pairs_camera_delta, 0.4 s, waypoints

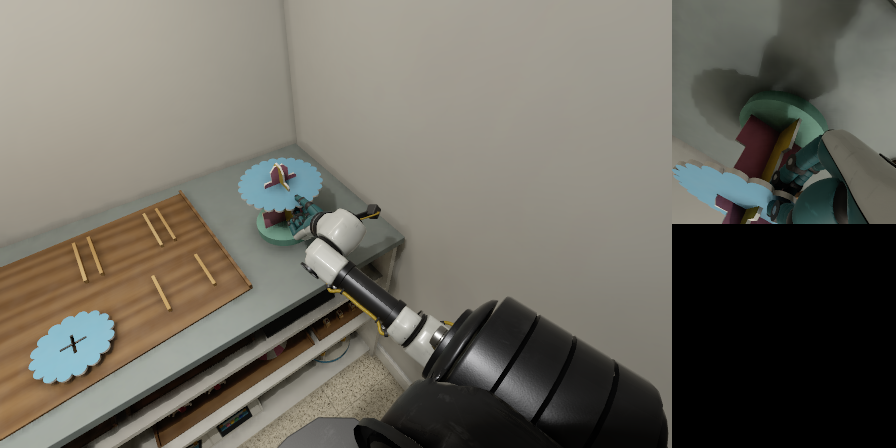R -93 -54 793, -55 -67 50, -11 65 76, 0, tips 16 39 124, 25 53 126, 7 54 125, -10 43 56, -22 41 51. Base. Head -45 45. Camera 679, 0 -70 -71

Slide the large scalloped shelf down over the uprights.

position x=-1 y=+31 z=+31 grip=-1 thumb thumb_x=+3 thumb_y=+18 thumb_z=-7 index index_x=-3 index_y=-8 index_z=-3 middle middle_x=-1 middle_y=-6 middle_z=-3 ring ring_x=+0 ring_y=+0 ring_z=+0 little little_x=+0 little_y=+0 little_z=+0 | base forward=+0 left=+0 turn_left=+0.0 | head pan=+0.1 tilt=+0.0
